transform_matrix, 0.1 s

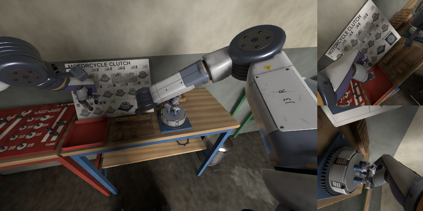R 533 -189 934, -14 -76 -64, 97 -24 8, 0, tips 14 35 124, 17 57 125, 7 45 66, -10 42 58, -22 41 53. L 497 176 1033, 0 0 -100, -97 26 0, 11, tips 15 -28 124, 15 -66 126, 7 -43 74, -10 -40 66, -22 -39 59. Base. Camera 133 -15 1308, 75 -13 -65, -18 -98 0
right matrix: 0.219 0.966 -0.135 0.533 0.608 -0.244 -0.755 -0.189 -0.763 0.083 -0.641 0.934; gripper: 0.000; thumb: 0.014 0.035 0.124; index: 0.017 0.057 0.125; middle: 0.007 0.045 0.066; ring: -0.010 0.042 0.058; little: -0.022 0.041 0.053
left matrix: -0.260 -0.966 0.002 0.497 -0.966 0.260 0.001 0.176 -0.002 -0.002 -1.000 1.033; gripper: 0.011; thumb: 0.015 -0.028 0.124; index: 0.015 -0.066 0.126; middle: 0.007 -0.043 0.074; ring: -0.010 -0.040 0.066; little: -0.022 -0.039 0.059
base: 0.000 0.000 0.000

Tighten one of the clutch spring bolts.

right matrix: 0.303 0.922 -0.240 0.534 0.570 -0.378 -0.730 -0.189 -0.763 0.084 -0.640 0.933; thumb: 0.019 0.053 0.118; index: 0.019 0.041 0.119; middle: 0.007 0.044 0.064; ring: -0.010 0.042 0.057; little: -0.022 0.042 0.052
left matrix: -0.260 -0.966 0.002 0.497 -0.966 0.260 0.001 0.177 -0.001 -0.002 -1.000 1.033; gripper: 0.012; little: -0.021 -0.039 0.060
